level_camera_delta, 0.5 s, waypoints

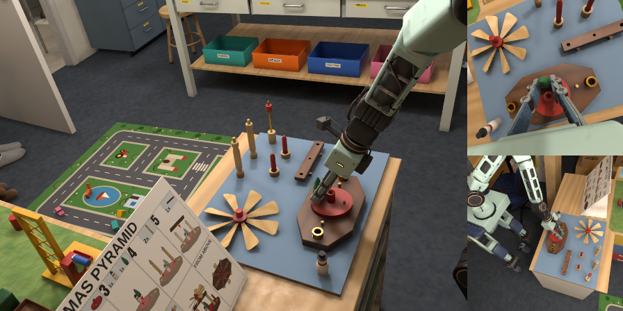R 109 717 768, -37 90 22, 52 1 85, 25. Camera 788, -9 60 80, 99 14 0

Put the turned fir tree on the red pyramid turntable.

R500500499499500500515
